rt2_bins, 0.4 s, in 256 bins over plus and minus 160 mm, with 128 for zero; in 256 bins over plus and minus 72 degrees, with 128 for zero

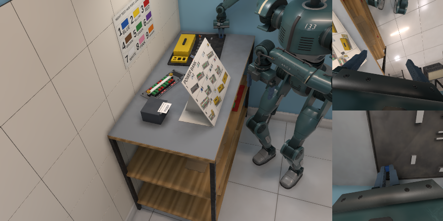R -44 -695 20, -1 -1 -100, 77 -64 0, 11. L 411 67 223, 0 0 -100, 0 100 0, 110. Base. Camera 1204 698 1044, -33 -66 -68, -83 55 -13

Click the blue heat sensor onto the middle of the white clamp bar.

0 146 121 168 129 128 144 239 128 128 128 128 128 128 0 128 128 128
